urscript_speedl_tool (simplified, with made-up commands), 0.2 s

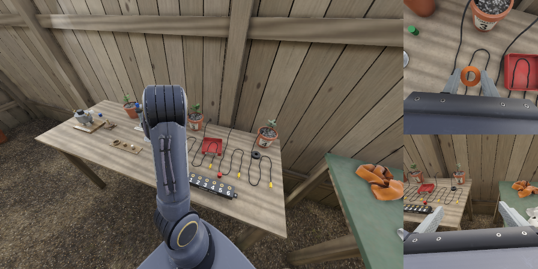R 433 344 -58, 15 36 92, 99 -1 -16, 110. L -130 539 625, 9 88 46, 98 -1 -19, 39. Base. Head 46 43. Camera 696, 0 68 73, 100 0 0

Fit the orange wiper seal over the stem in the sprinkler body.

right: speedl(in_tool([0.000, 0.000, 0.000, 0.00, 0.00, 0.00]), a=5)
right: rq_move(0)
left: speedl(in_tool([0.020, -0.239, -0.051, 0.16, 0.02, -0.22]), a=5)
left: rq_move(185)
set_base([0.000, 0.000, 0.00])
set_head([0.00, 0.00])
